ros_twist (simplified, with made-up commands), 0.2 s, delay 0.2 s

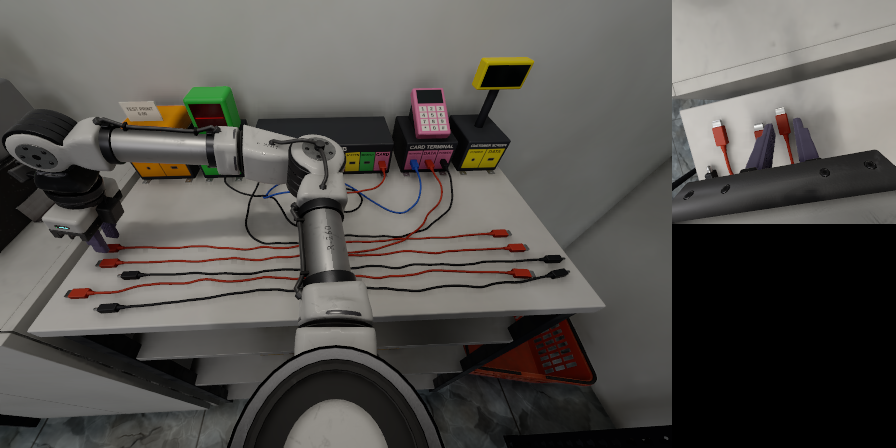R 558 454 31, -1 30 -95, 100 4 0, 26. Base. Head 0 49. Camera 249 0 429, 66 0 -75, 0 -100 0

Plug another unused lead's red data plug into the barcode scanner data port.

twist: {linear: {x: 0.000, y: -0.002, z: -0.001}, angular: {x: 0.00, y: 0.00, z: 0.02}}
gripper: {position: 0.026}
cmd_vel: {linear: {x: 0.000, y: 0.000}, angular: {z: 0.00}}
head: {pan: 0.00, tilt: 0.00}
